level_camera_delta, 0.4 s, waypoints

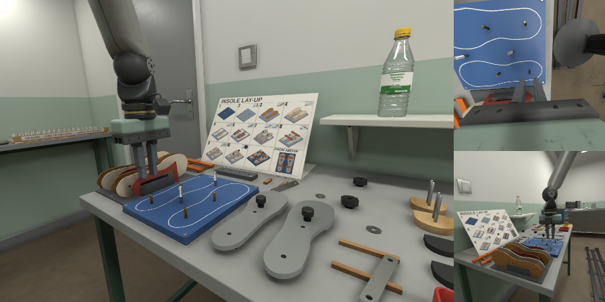R -184 143 453, 0 100 1, -59 1 -81, 16. Base. Camera 222, -1 22 98, 100 3 0

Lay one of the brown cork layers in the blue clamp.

R500487500500500500500
